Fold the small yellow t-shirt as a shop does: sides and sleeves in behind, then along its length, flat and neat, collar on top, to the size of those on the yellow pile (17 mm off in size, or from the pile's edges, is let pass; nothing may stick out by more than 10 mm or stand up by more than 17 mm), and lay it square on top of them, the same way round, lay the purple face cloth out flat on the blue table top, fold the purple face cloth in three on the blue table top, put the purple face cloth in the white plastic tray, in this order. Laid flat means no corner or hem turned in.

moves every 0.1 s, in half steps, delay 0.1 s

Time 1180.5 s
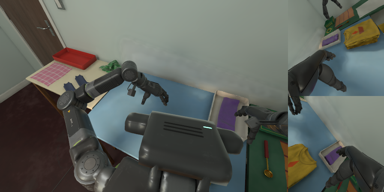C547 R591624315500600501513499599096t515488623i521605624m504606625r487607622l472604602e637598232 L505637363500600500401500510096t515512623i521394624m504394625r488393622l472395602e412617349

hold
R502498500498500500500
hold
hold
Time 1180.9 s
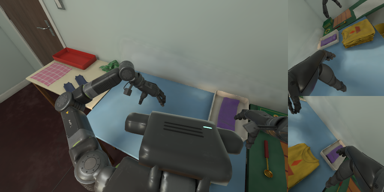C547 R591624315500600500513500599096t515488623i521605624m504606625r487607622l472604602e637598232 L505638363500600499401500511096t515512623i521394624m504394625r488393622l472395602e412617349

hold
L498498498
hold
hold
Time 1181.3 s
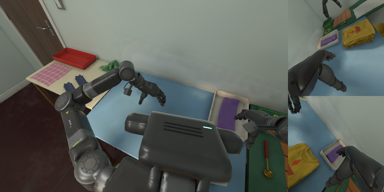C547 R590624314500600500513500599096t515488623i521605624m504606625r487607622l472604602e637598232 L504638363500600500401500511096t515512623i521394624m504394625r488393622l472395602e412617349

hold
hold
hold
hold
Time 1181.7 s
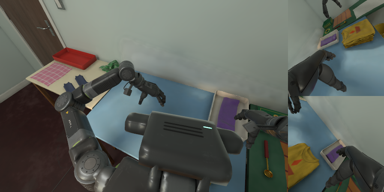C547 R590624314500600500513500599096t515488623i521605624m504606625r487607622l472604602e637598232 L504638363500600499401500511096t515512623i521394624m504394625r488393622l472395602e412617349

hold
hold
hold
hold
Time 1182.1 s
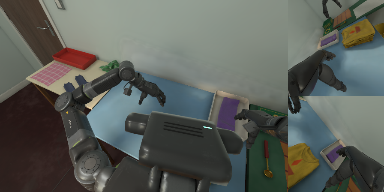C547 R590624314500600500513500599096t515488623i521605624m504606625r487607622l472604602e637598232 L504638363500600499401500511096t515512623i521394624m504394625r488393622l472395602e412617349

done
